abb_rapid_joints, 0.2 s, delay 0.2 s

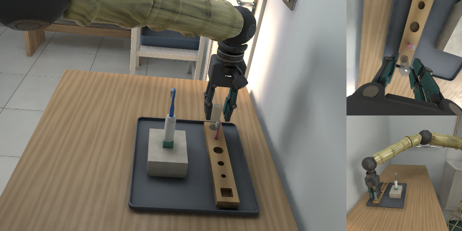R joints 102 -5 55 52 -56 -71 -46, 910 173 81, -1 0 -100, -100 -6 1, 38. Torso joints 610. Base. Camera 770 -595 582, 3 82 -57, 99 4 10
MoveAbsJ [102.5,-5.1,54.8,52.0,-55.7,-71.4,-46.3], vmax, fine, tool0;
g_MoveTo 37.8;
Set_torso [610.2];
Set_base [0.0,0.0,0.0];

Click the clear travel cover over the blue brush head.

MoveAbsJ [100.7,-5.1,55.0,51.9,-57.2,-70.4,-45.9], vmax, fine, tool0;
g_MoveTo 37.3;
Set_base [0.1,0.0,0.0];
